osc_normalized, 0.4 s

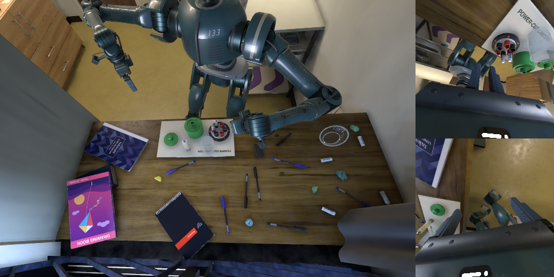R 315 -281 202, 1 0 -100, -65 -76 -1, 110. L 311 251 168, -43 -40 -81, 70 -72 -1, 19. Base. Camera 701 359 839, -36 -26 -90, -43 90 -9

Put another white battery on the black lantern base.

[0.000, 0.000, 0.000, 0.000, 0.000, 0.000, -1.00, 0.000, 0.000, 0.000, 0.000, 0.000, 0.000, 0.66, -0.110, 0.227, -0.001]
